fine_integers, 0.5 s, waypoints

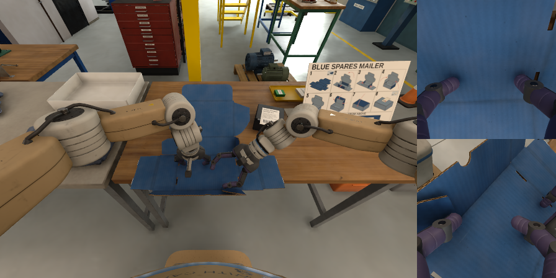R 374 -39 56, -17 69 -71, 76 55 35, 56, tips 0 -36 146, 0 36 146. L 451 56 19, 25 -1 -97, 0 100 -1, 62, tips 0 40 146, 0 -39 146. Base. Head 0 49. Camera 95 -1 566, 66 0 -75, 0 -100 0
37439,-3912,5579,-9952,-23379,-8407,5630,0,-3646,14593,0,3644,14647,45094,5592,1870,12,28842,-117,6248,0,3984,14576,0,-3924,14634,0,0,0,6,8505

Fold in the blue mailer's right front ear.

39701,-7122,7120,-9843,-23394,-8375,5842,0,-3780,14597,0,3675,14651,44959,5753,575,-3,28874,12,8115,0,4384,14776,0,-5324,14834,-6,-10,0,2,8511
